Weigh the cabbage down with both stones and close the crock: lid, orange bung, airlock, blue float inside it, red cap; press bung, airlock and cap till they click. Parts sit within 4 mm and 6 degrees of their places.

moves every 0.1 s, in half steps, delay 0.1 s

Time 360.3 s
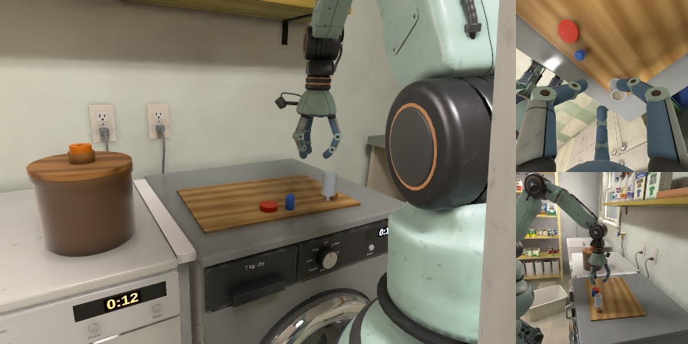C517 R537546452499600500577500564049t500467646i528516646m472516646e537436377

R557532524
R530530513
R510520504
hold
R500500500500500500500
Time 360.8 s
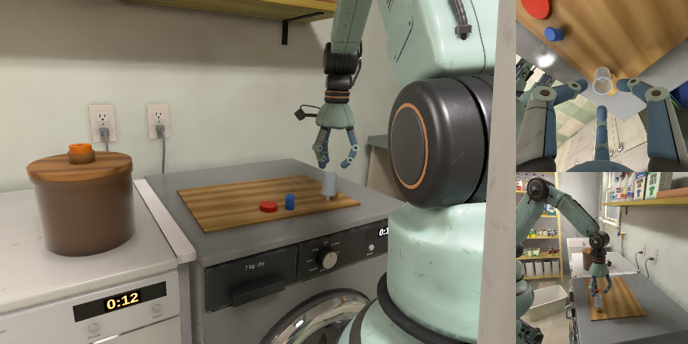C517 R548553456500600500577500564049t500467646i528516646m472516646e542441384

hold
R500502500
R502510500
R502520500
R502532502
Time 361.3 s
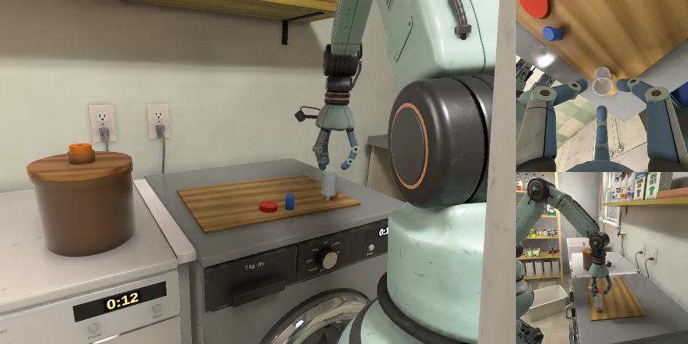C517 R548555456500600500577500564049t500467646i528516646m472516646e542441385

R500544502
R500550500
R500548500
R500538498
R500526500
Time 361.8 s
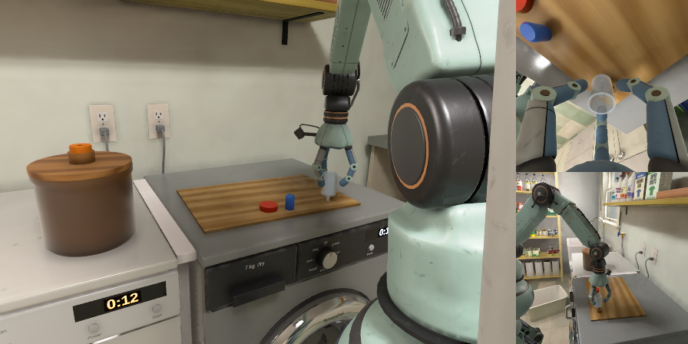C517 R548566456500600500577500564049t500467646i528516646m472516646e542446390

R500512500
hold
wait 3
Rt500504500i496498500m504498500
hold
Rt500504500i496498500
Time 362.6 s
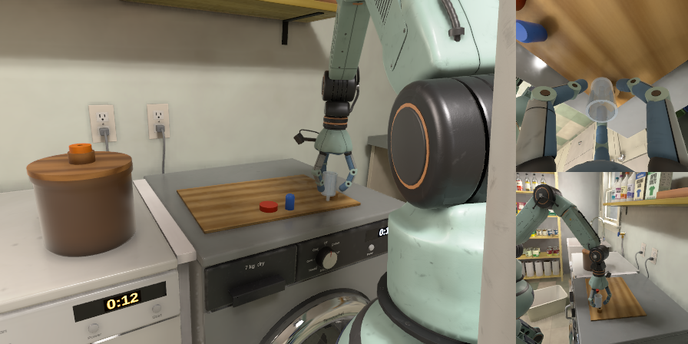C517 R548569456500600500577500564048t500468646i528516646m472516646e542448392

Rt500504500i496498500m504498500
Rt500504500i496498500m504498500
Rt500504500i496498500
Rt500504500i496497500m504498500
Rt500501500i499499500m501499500
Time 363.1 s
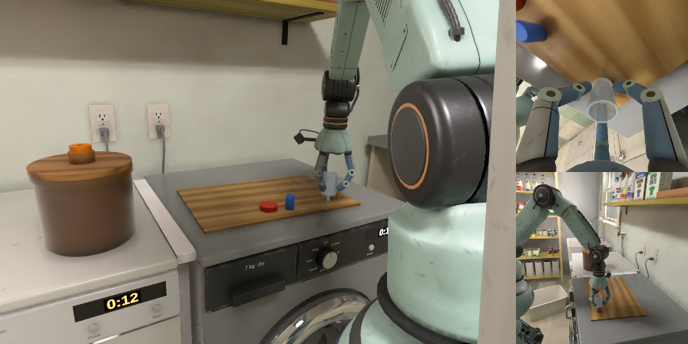C517 R548569456500600500577500564035t500475647i522513647m478513647e542448392

Rt500511496i485491493m515491493
R500502500t500523488i471483481m528484482
Rt500531482i463478472m536479473
Rt500528484i467480476m532482477
R500490500t500521490i474483484m526486485
R500476500t500520490i475483484m525486485
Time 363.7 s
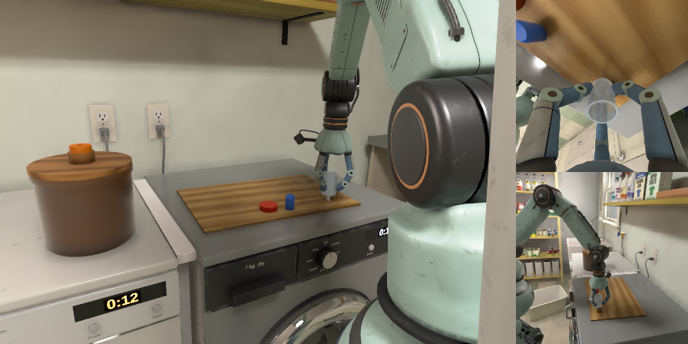C517 R548569456500600500577500564030t500477645i520513646m480511645e542448392

R494456498
R484436494
R462426485
R437432474
R417444466
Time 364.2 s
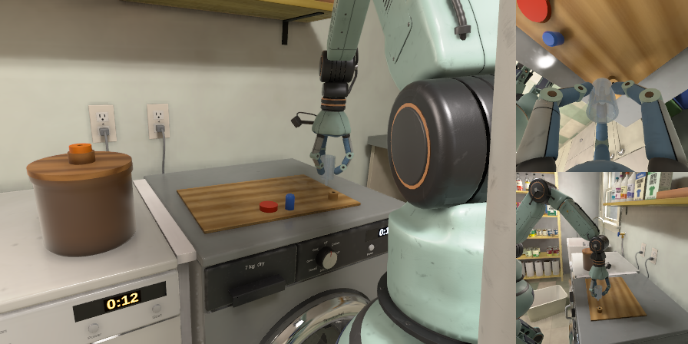C517 R544556455500600501577500564031t500477645i520513646m480511645e540441384

R407456463
R403464461
R401470461t500523488i471481480m529485482
R399472459t500526486i468479477m532483478
R401472459t500529484i466478473m534481475
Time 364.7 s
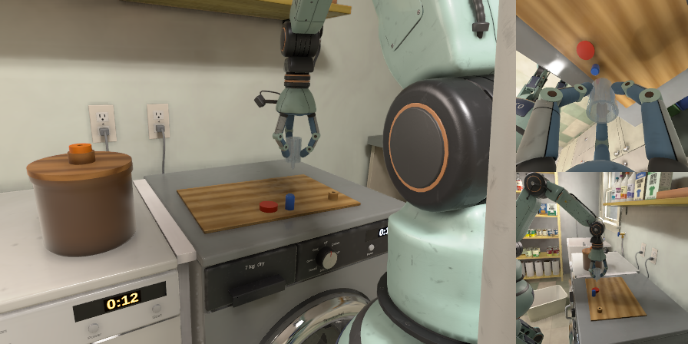C517 R519544444500600501577499564031t500477645i520513646m480511645e532434372

R401472461
R401472461
R401474461t500526486i468479477m531483479
R401472459t500528484i466478473m534481475
R401472461t500526486i469479477m531483479
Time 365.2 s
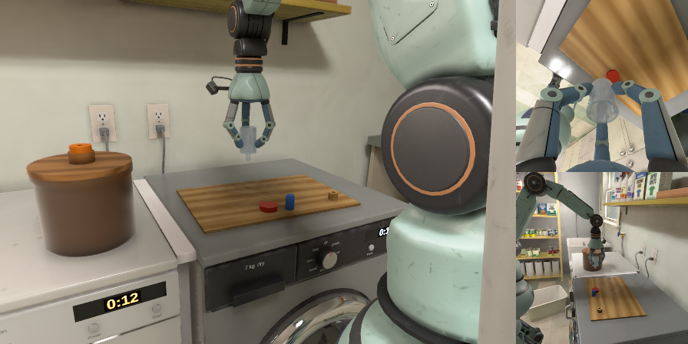C517 R492536433500600501577499564030t500477645i520513646m480511645e524432364

R399472461t500528484i466478473m534481475
R401474461
R399474459
R401474459
R401472459
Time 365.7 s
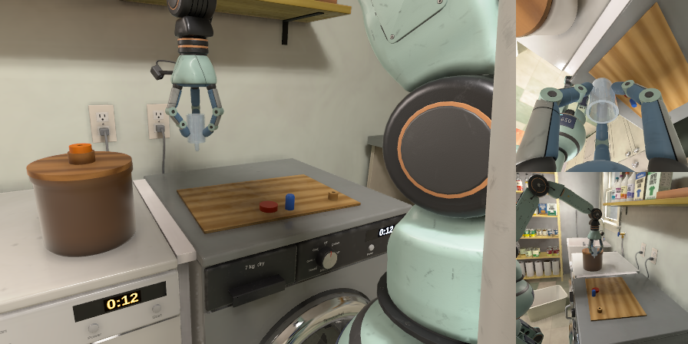C517 R464528422500600500577499564030t500477645i520512646m480511645e516433361

R401472461t500526485i468479476m531482478
R401474461t500521489i473482482m526486484
R401474461t500524488i470480479m529484481
R399474461t500527485i467478475m533482477
R405478461t500529484i466477473m534481475
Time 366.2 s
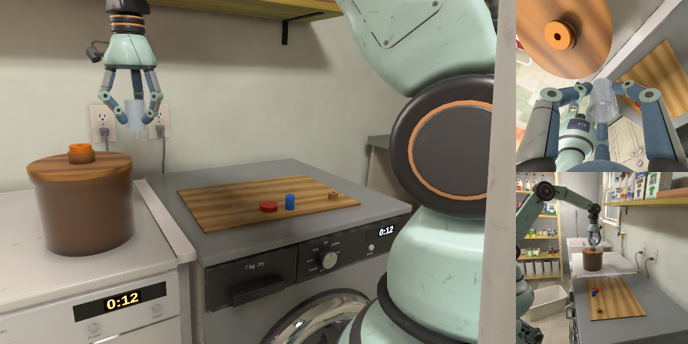C517 R437521411500600500577500564031t500477645i520512646m480512645e504439360

R413486466
R433498472
R458514483
R480518493
R494510498
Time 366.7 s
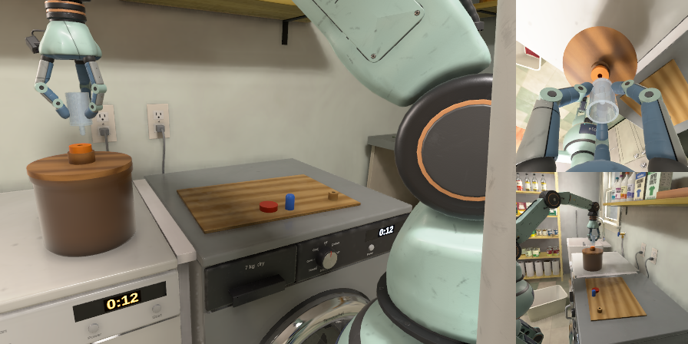C517 R417519403500600500577500564030t500477645i521512646m481512645e492448360

R500502500
hold
hold
R500502500
R500506500502500502500
R500510500
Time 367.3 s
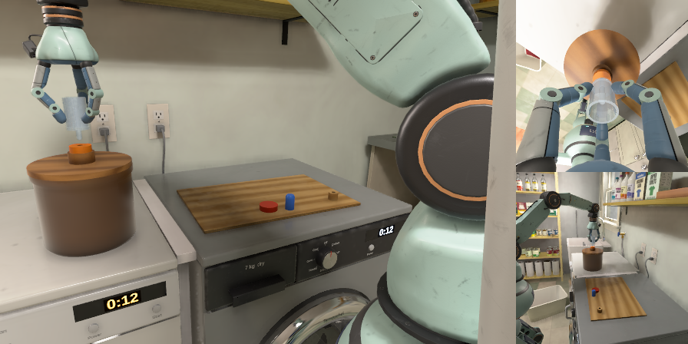C517 R416520403500600500577500564030t500477645i521512646m481512645e491449360

R502510498
R500510500
R500510500
R500512500
R500512500
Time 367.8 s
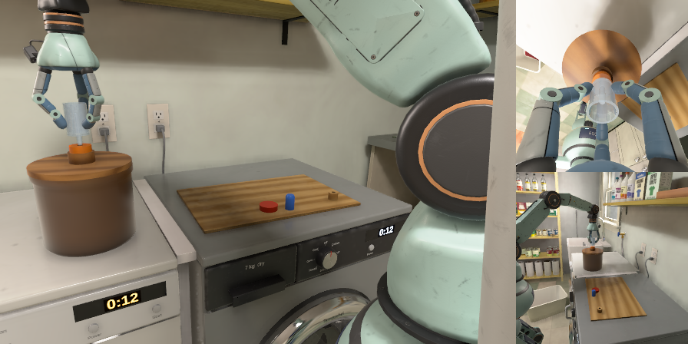C517 R416523403499600501577500564030t500477645i521512646m481512645e492448360

R500510500
R500510500
R500510500
R500512500
R500510500
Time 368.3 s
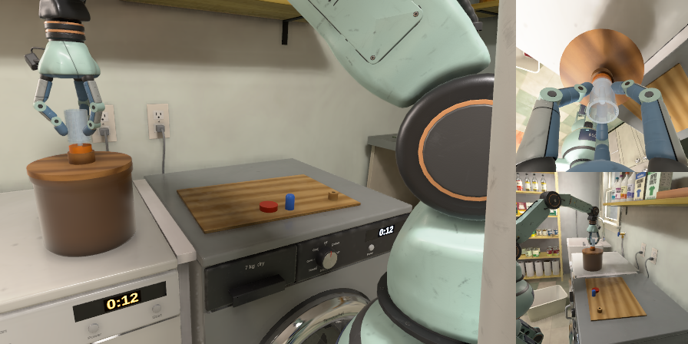C517 R416526403499600501577500564030t500477645i521512646m481512645e491449360

R500510500
R500508500i465478473m533480476
R500500500
hold
hold
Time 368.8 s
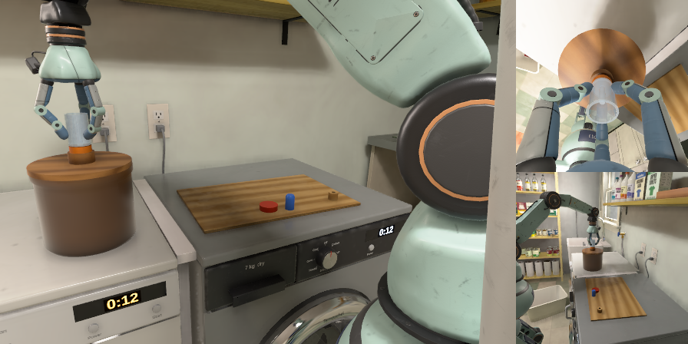C517 R416528403499600501577500564030t500477645i520512646m481511645e491449360

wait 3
R500508500t500527485i467478475m532482478
R500518500t500522489i473481481m526485484
R500526500i473481482m525485485
R500532500t500524488i470480479m529483482
R500536500t500527485i466480476m532481477
